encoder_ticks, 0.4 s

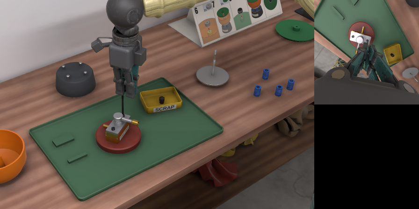R joints 107 22 83 96 -74 -88 -125, 722 64 161, 0 0 -100, 31 -95 0, 4. Torso joints 573. Camera -2 807 957, 50 -59 -63, -75 -66 3
3264,2297,2991,3137,1203,1045,622,4,573

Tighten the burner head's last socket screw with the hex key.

3278,2287,2969,3133,1216,1065,965,0,573
